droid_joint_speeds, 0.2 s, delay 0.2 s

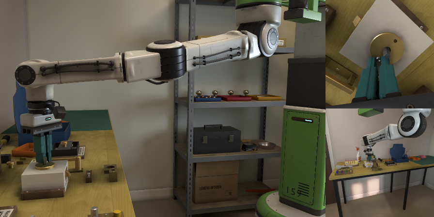R joints -3 78 81 36 -76 -85 33, 955 -216 79, 0 0 -100, 91 41 0, 8. Torso joints 389. Base. Camera 1176 593 318, -61 -78 -13, -79 61 1

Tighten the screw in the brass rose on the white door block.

[0.01, 0.00, 0.00, -0.01, 0.01, 0.00, 0.34, 1.00, 0.000, 0.000, 0.000, 0.00]
